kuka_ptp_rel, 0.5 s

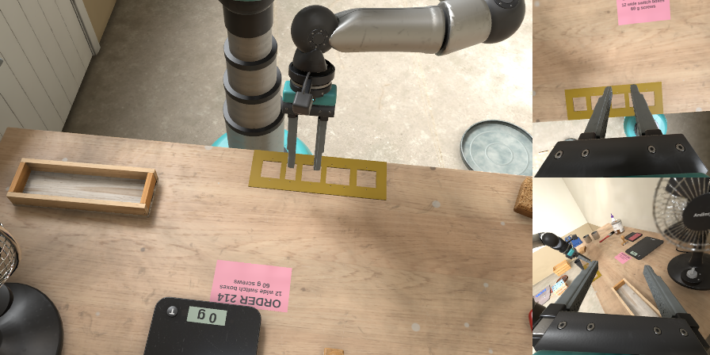R joints 9 61 21 87 -54 86 -37, 401 -326 274, 43 86 -28, 75 -51 -43, 80. L joints 62 56 -77 137 -130 90 78, 352 147 84, 38 1 -93, 0 -100 -1, 32. Torso joints 305. Camera 850 158 834, -52 -8 -85, -13 99 -2

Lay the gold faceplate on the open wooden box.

L: PTP_REL {A1 -7.65, A2 21.75, A3 -0.42, A4 3.89, A5 -2.80, A6 -16.82, A7 -9.50}
